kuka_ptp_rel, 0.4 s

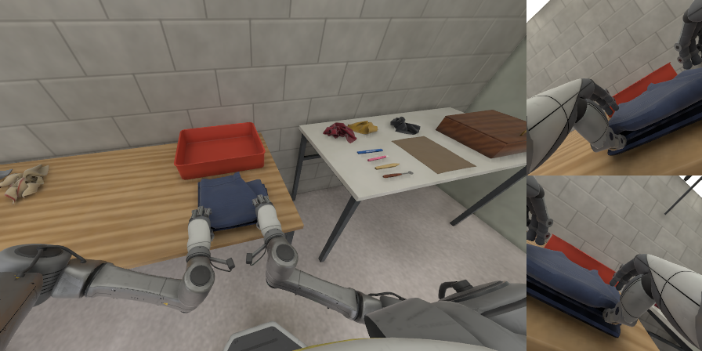R joints 3 25 -52 116 -59 -59 81, 528 -98 63, 70 4 -71, 71 -5 70, 47, tips 13 18 134, 25 82 135, 6 82 135, -11 82 132. L joints 52 40 -110 119 -38 -102 122, 528 86 62, 70 -5 -71, -71 -5 -70, 50, tips 13 -15 134, 25 -82 136, 6 -82 135, -12 -82 131. Torso joints 727. Base. Head -14 43. Camera 134 -20 631, 71 -18 -69, -25 -97 0

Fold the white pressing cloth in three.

R: PTP_REL {A1 0.17, A2 -0.09, A3 0.07, A4 0.83, A5 0.63, A6 -0.48, A7 -1.02}
R: GRIP(45.2)
L: PTP_REL {A1 0.23, A2 0.17, A3 0.39, A4 0.97, A5 0.20, A6 -0.37, A7 -0.74}
L: GRIP(45.9)
